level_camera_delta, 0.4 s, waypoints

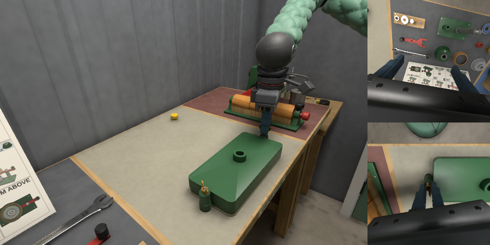R 212 296 523, 0 100 0, -50 0 -87, 14. L -270 91 142, 0 100 0, -71 0 -70, 110. Camera 366, -3 45 89, 100 7 0

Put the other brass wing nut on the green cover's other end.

R501509500500500500486 L500500500
